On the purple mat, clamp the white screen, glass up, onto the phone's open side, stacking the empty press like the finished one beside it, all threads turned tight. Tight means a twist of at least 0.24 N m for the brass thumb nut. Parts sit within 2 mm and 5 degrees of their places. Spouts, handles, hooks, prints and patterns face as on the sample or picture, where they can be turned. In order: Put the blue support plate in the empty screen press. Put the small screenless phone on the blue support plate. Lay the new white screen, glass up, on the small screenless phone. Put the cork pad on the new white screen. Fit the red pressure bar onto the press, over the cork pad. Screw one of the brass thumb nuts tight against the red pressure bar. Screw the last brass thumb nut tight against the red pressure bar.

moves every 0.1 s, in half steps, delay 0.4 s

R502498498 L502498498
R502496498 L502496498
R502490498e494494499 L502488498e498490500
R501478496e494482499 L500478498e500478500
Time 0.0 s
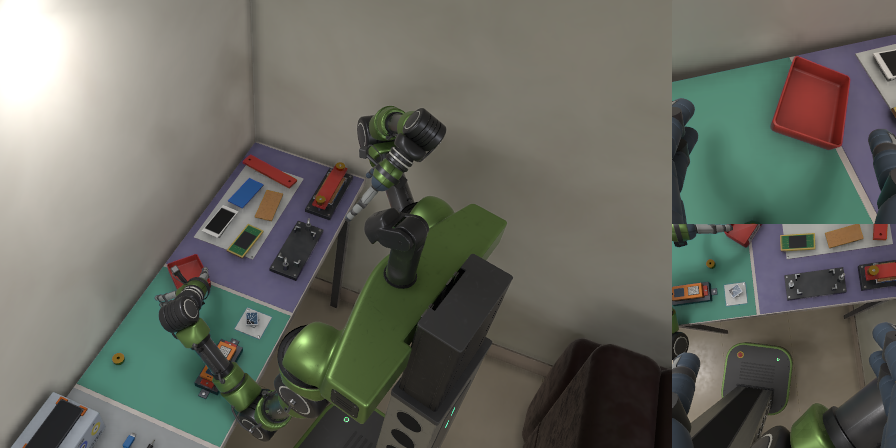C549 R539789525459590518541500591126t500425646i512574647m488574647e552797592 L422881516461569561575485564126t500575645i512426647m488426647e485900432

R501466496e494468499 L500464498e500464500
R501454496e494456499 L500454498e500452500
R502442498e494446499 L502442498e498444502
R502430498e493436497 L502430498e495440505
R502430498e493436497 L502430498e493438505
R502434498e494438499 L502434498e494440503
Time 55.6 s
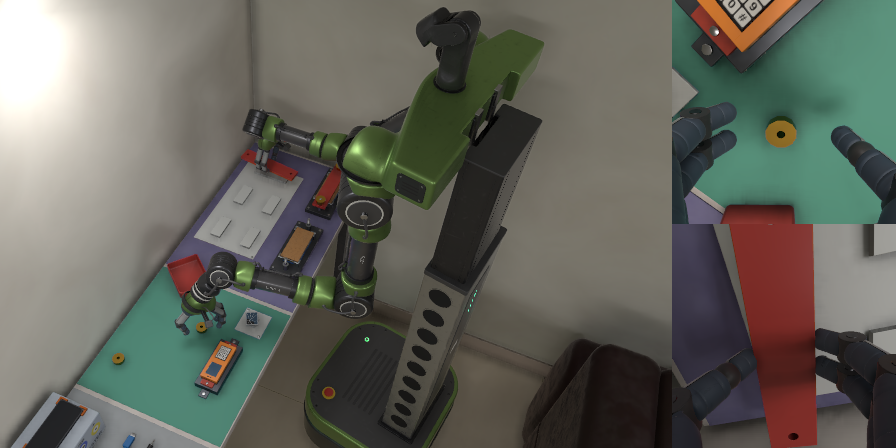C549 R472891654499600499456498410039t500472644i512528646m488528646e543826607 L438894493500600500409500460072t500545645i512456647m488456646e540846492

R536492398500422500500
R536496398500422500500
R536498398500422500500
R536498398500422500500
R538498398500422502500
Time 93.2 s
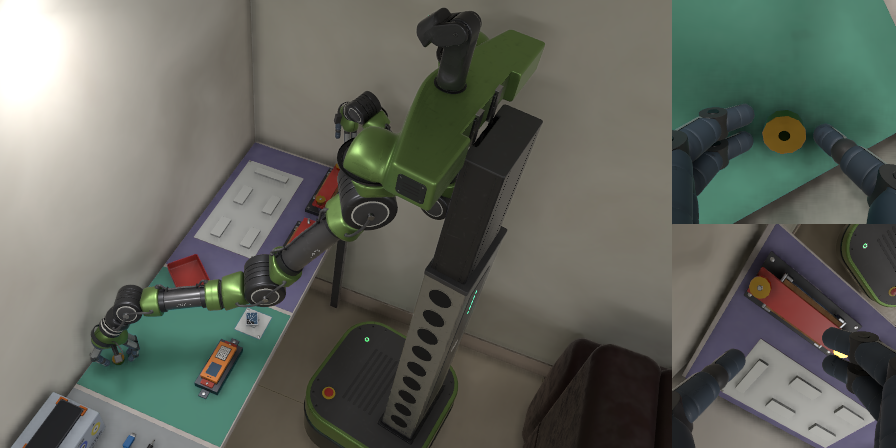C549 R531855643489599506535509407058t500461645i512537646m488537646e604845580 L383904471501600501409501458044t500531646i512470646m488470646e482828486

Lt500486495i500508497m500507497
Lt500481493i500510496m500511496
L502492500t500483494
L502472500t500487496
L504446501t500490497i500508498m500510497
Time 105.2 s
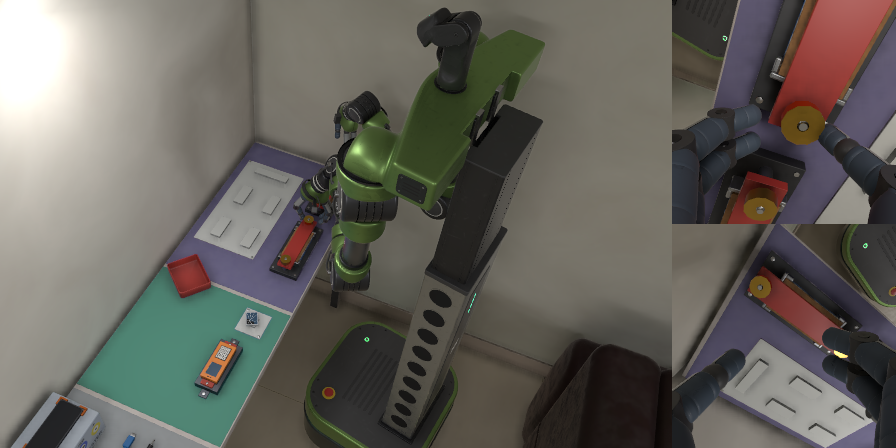C549 R531855643489599506535509407058t500461645i512537646m488537646e603845580 L512891597500600500400500509041t500533646i512475647m488475647e536844508

L485500395
L521500422i500511498
L557502459i500507499m500510499
L560500511i500502500m500508499
L543500548m500503499
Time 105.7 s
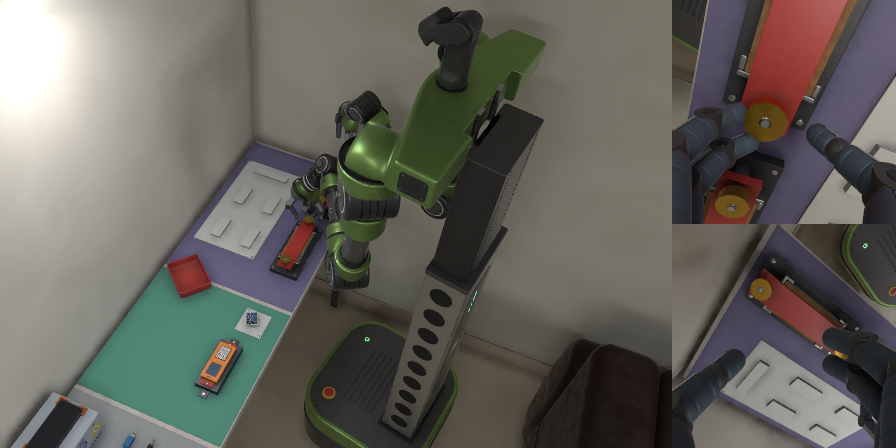C549 R532855644489599506534509407058t500461645i512537646m488537646e604845580 L504891594501600500400501509042t500526645i512466648m488469647e535844509

L527498573i500499500m500501500
L518498580m500499500
L486500573t500493499
L450500548t500490499
L439498497t500496499
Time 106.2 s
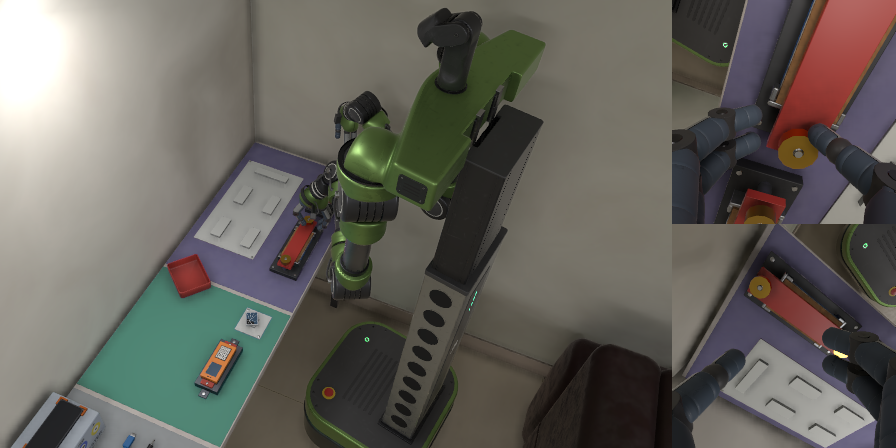C549 R531855643489599506535509407058t500461645i512537646m488537646e603845580 L511891590500600499400500509038t500530646i512475647m488475646e536845502

L457498454t500499500
L490500443t500501500
L515502453
L518502473i500509499
Li500508499
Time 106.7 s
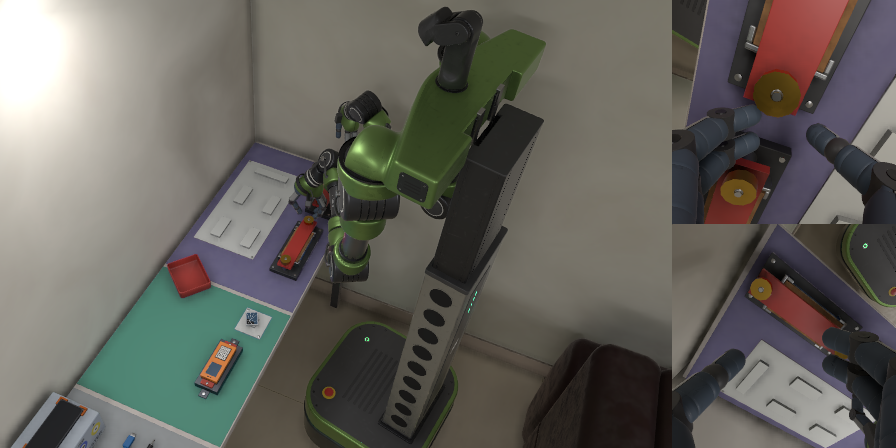C549 R532855644489599506534509407058t500461645i512537646m488537646e604845580 L505891600500600500400500509035t500526645i512473647m488474646e535843514

Li500502500
hold
hold
Li500499500
L505498493
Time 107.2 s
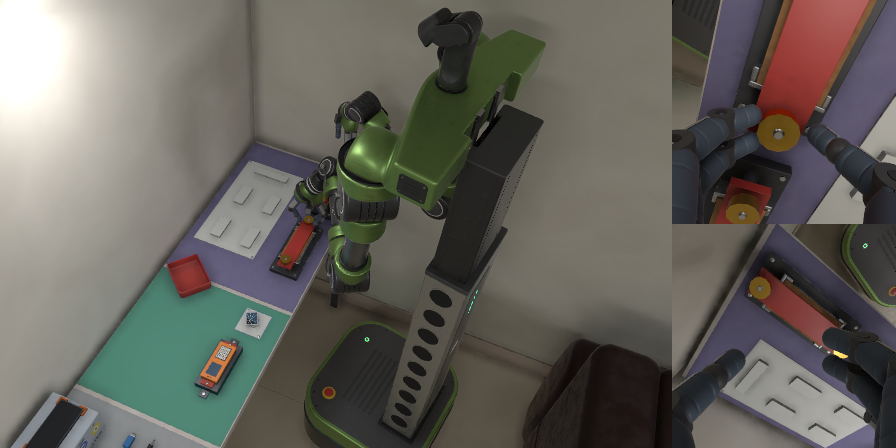C549 R531855643489599506535509407058t500461645i512537646m488537646e603845580 L507892593500600500400500509035t500527645i512476646m488474646e535844507

L520498471
L534496455
L531498475
L520498515
L518498554
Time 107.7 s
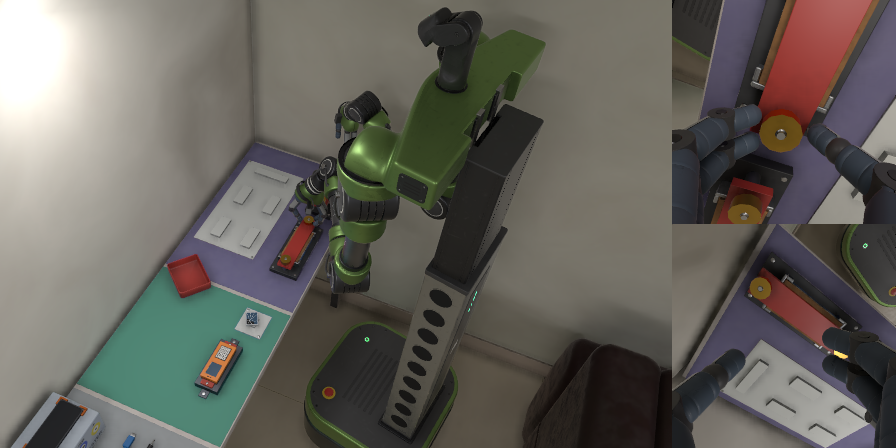C549 R531855643489599506535509407058t500461645i512537646m488537646e603845580 L508892592500600500400500509035t500527645i512475647m488474646e536845506

L515498577t500496499
L485500575t500491499
L449500552t500487498
L439498501t500493499
L454498450t500499500
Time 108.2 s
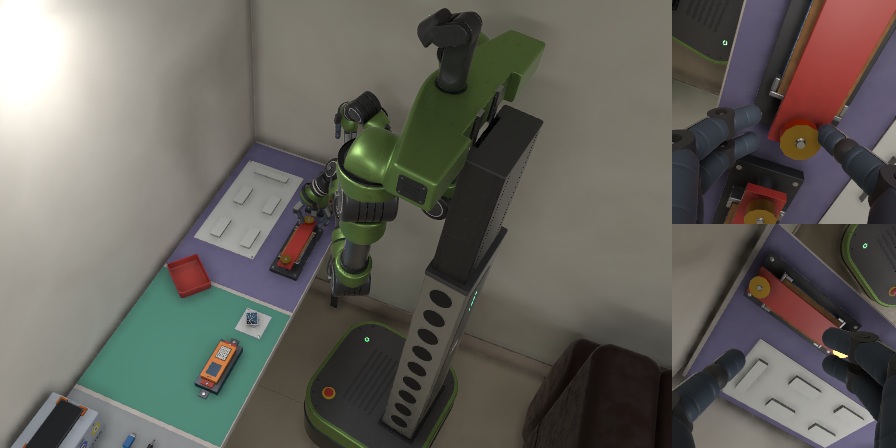C549 R531855643489599506535509407058t500461645i512537646m488537646e603845580 L511891594500600500400500509045t500536646i512475647m488474646e536844508

L471498411t500502500
L481500398
L502502445t500502500i500511498
L523504495i500511498m500507499
L528502524i500503499m500512498
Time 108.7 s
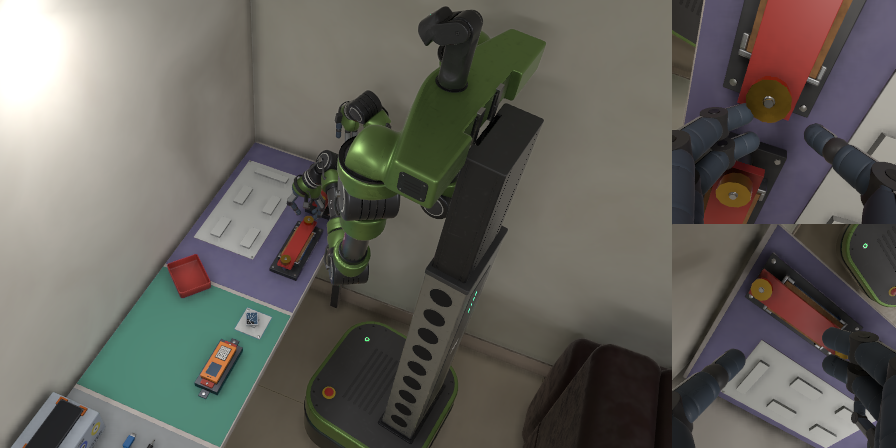C549 R532855644489599505534509407058t500461645i512537646m488537646e604845580 L504891596501600500400501509038t500525645i512465648m488474646e535844509

L522500529m500510498
Li500498501m500509499
Lm500506499
Lm500500501
Lm500497501
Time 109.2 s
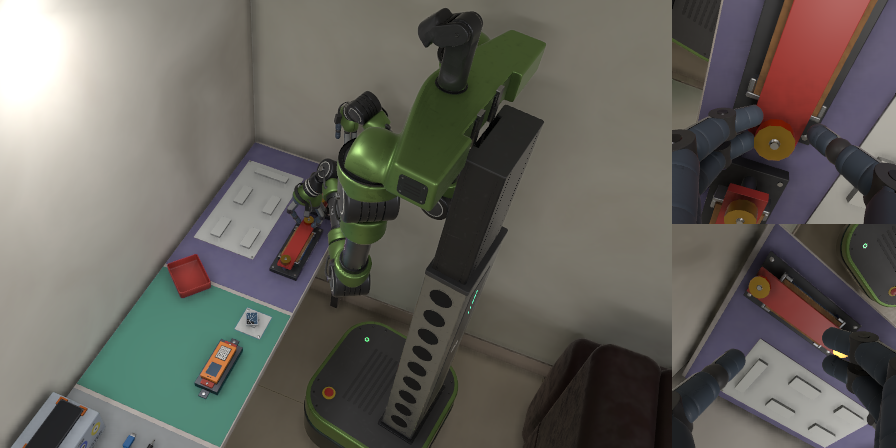C549 R531855643489599506535509407058t500461645i512537646m488537646e603845580 L506891592500600500400500509036t500527645i512476646m488472647e536845505

Lt500497501i500505500m500503501
Lt500490501i500506500m500505500
Lt500493501i500506500
Lt500494500i500506500m500502500
Lt500497498i500502499m500502499
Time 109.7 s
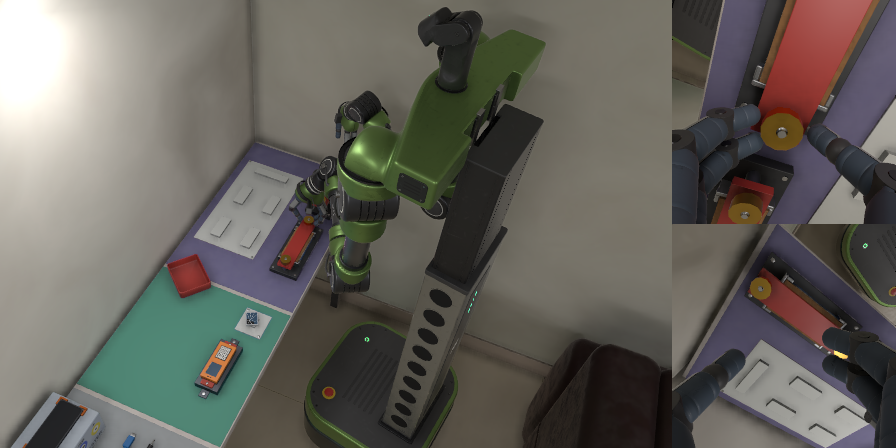C549 R532855643489599506535509407058t500461645i512537646m488537646e603845580 L507891593500600500400500509034t500527645i512474647m488476647e536844507

Lt500486495i500509497m500511497
L502500498500502500500t500477489i500517493m500518493
L500500498500516500500t500474487i500519492m500520492
L502498498500530500500t500475488i500519493
L502498498500542500500
L502498498500548500500t500474488i500521492m500521492
L502498498500552502500
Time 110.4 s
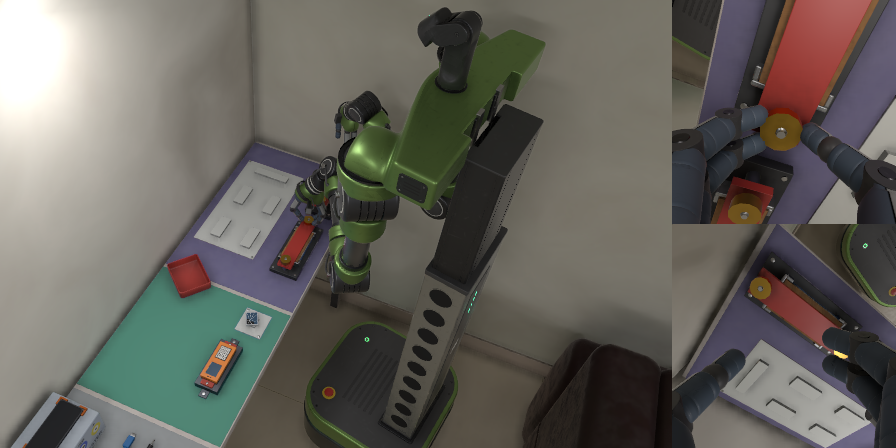C549 R531855643489599506535509407058t500461645i512537646m488537646e603845580 L507892593500600500400500510023t500520646i512480647m488481647e536845507

L502498498502552502500i500522491
L500498498500498500500m500519492
hold
hold
hold
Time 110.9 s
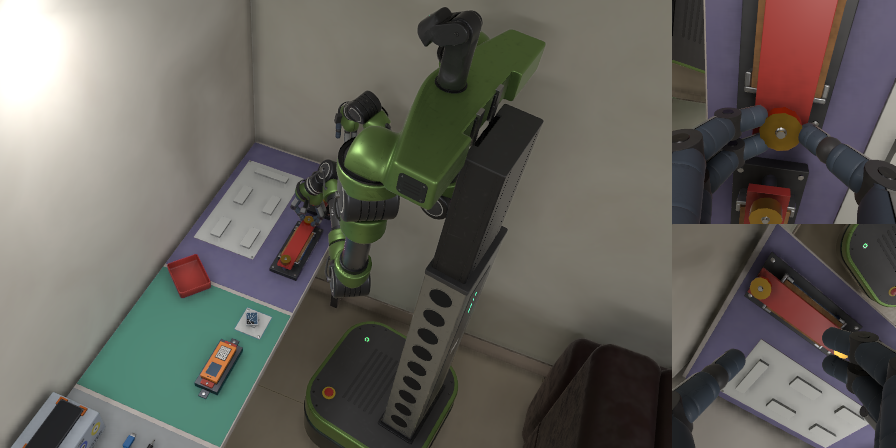C549 R531855643489599506535509407058t500461645i512537646m488537646e604845580 L507892594501600499406501534021t500519645i512479646m488482646e536845503

hold
Lt500477489i500520492m500518493
Lt500489496i500509497m500508497
Lt500501500i500499500m500499500
Lt500502500i500498500m500499500
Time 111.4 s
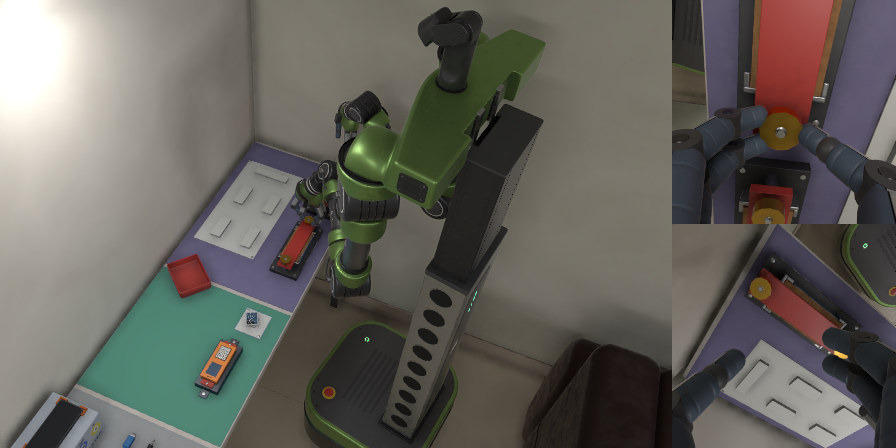C549 R532855643489599506535509407058t500461645i512537646m488537646e604845580 L507892594501600499406501533021t500519645i512480646m488482646e536845503

Lt500503500i500498500m500498500
Lt500503500i500497500m500497500
L502500498t500510500i500491500m500490500
Li500493500m500488500
Lm500492500
Lm500497500
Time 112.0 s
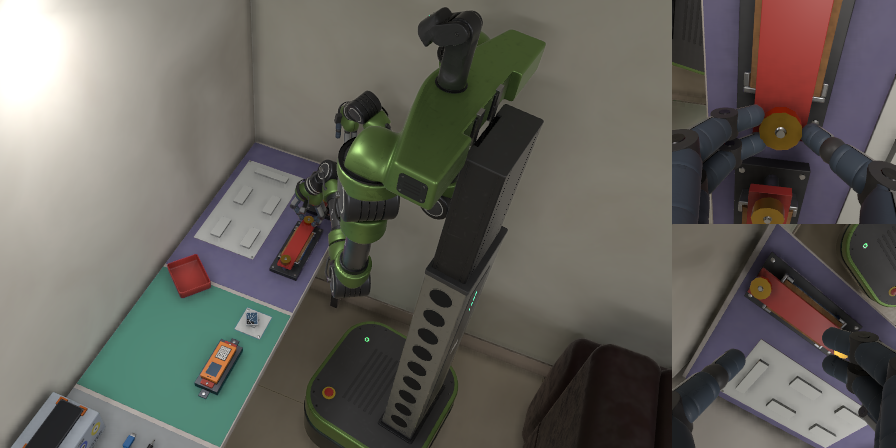C549 R531855643489599506535509407058t500461645i512537646m488537646e603845580 L507892594501600499406501533027t500522645i512477647m488479646e536845503

L502498498
L502484498
L502464498
L504434497
L509408495
L523392489
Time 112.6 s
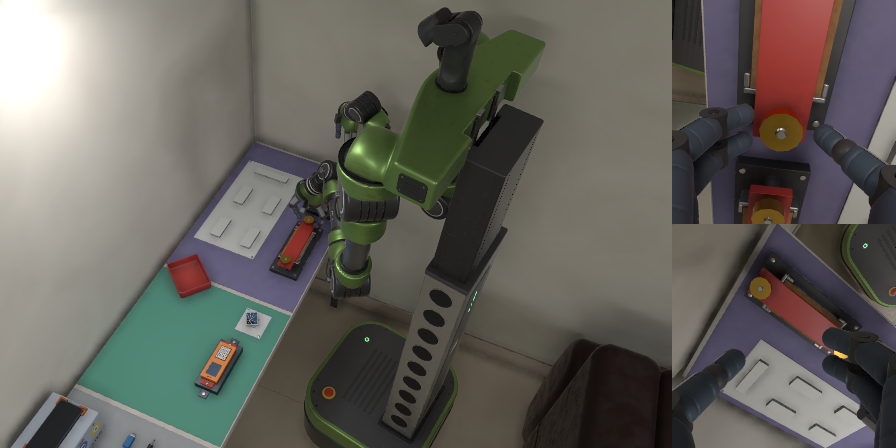C549 R531855643489599506535509407058t500461645i512537646m488537646e603845580 L507892594501600499406501533046t500532645i512469647m488469647e536845503

L538386480
L547394477
L551406476
L547424479
L538440482
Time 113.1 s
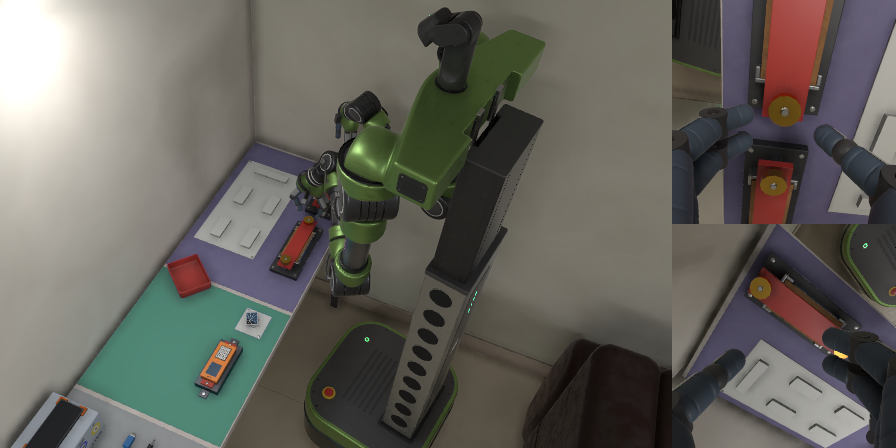C549 R531855643489599506535509407058t500461645i512537646m488537646e603845580 L508879593500600499406501533046t500532645i512469647m488469647e536845505

L527460488
hold
hold
hold
hold
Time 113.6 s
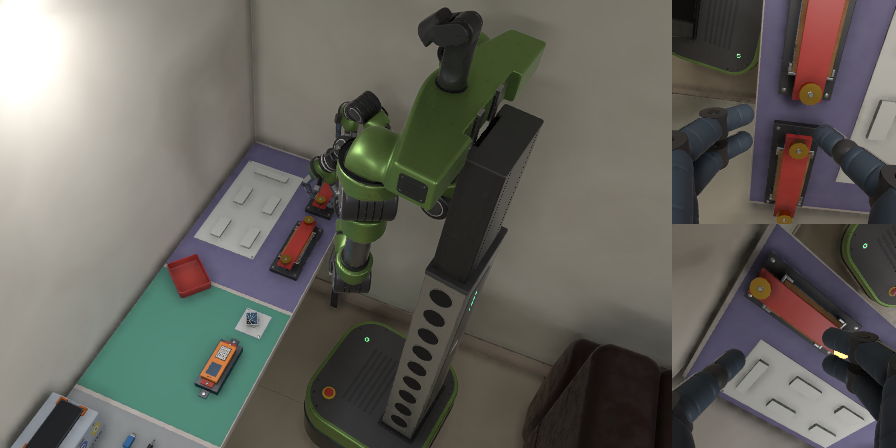C549 R532855643489599506535509407058t500461645i512537646m488537646e603845580 L517862589500600500406500533046t500532645i512469647m488469647e537844507

hold
hold
hold
hold
hold
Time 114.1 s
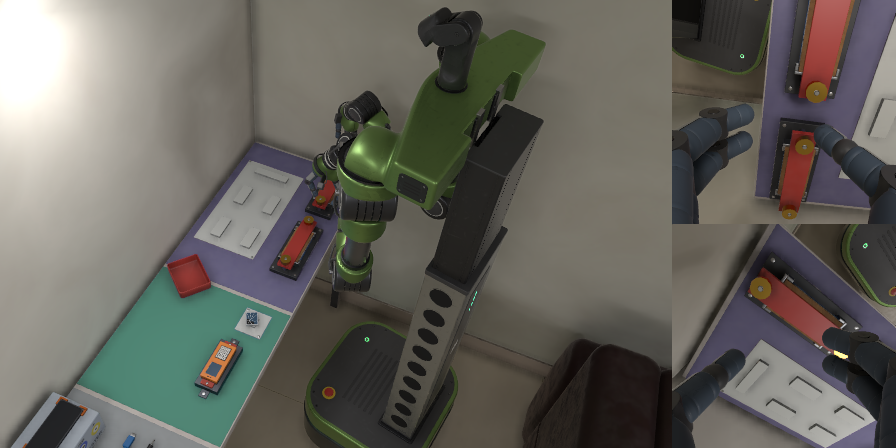C549 R531855643489599506535509407058t500461645i512537646m488537646e603845580 L519859589501600499406501533046t500532645i512469647m488469647e537844508

hold
hold
hold
hold
hold
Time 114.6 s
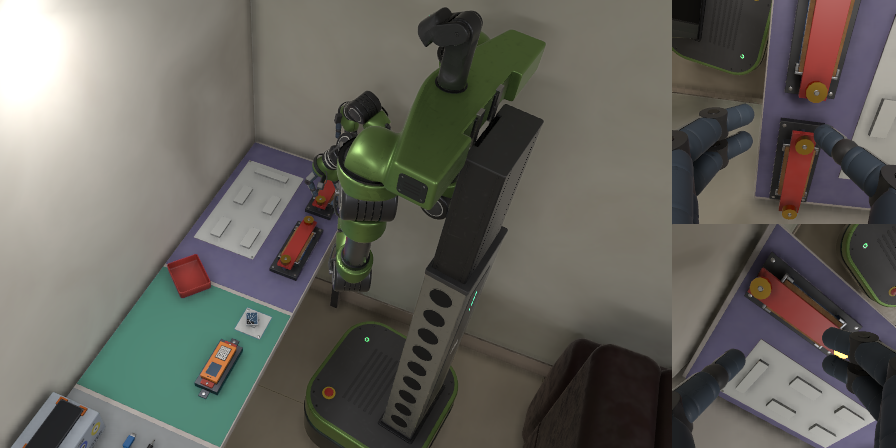C549 R531855643489599506535509407058t500461645i512537646m488537646e603845580 L519859589501600499406501533046t500532645i512469647m488469647e537844508

done
